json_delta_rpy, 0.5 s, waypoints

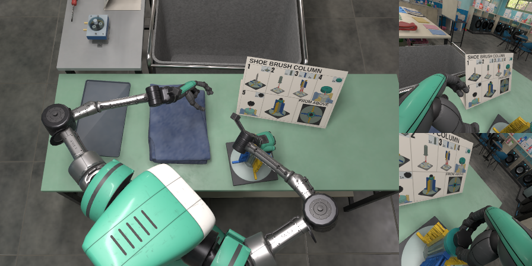R 480 -121 229, 1 1 -100, 79 -61 0, 28, tips 14 26 124, 24 69 126, 5 68 125, -10 43 56, -22 42 51. L 515 143 291, 13 -76 -63, -99 -17 0, 60, tips 15 -9 124, 24 -84 125, 6 -84 125, -10 -40 66, -22 -39 60. Base. Camera -36 -137 1531, 32 17 -93, 50 -86 1

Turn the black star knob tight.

{"right": {"position": {"x": -0.8, "y": 1.3, "z": 1.3}, "rotation": {"roll": -0.6, "pitch": 0.6, "yaw": -62.6}, "grip": 0.14, "thumb": {"thumb_x": 6.0, "thumb_y": 29.9, "thumb_z": -10.6}, "index": {"index_x": -2.9, "index_y": -20.1, "index_z": -6.1}, "middle": {"middle_x": 0.2, "middle_y": -15.0, "middle_z": -6.1}, "ring": {"ring_x": -0.5, "ring_y": -0.4, "ring_z": 0.3}, "little": {"little_x": 0.8, "little_y": -1.1, "little_z": 1.1}}, "left": {"position": {"x": -0.3, "y": 0.2, "z": 1.2}, "thumb": {"thumb_x": 0.3, "thumb_y": 0.6, "thumb_z": 0.4}, "middle": {"middle_x": 0.0, "middle_y": -0.8, "middle_z": 0.2}, "little": {"little_x": 0.2, "little_y": 0.1, "little_z": 0.1}}}
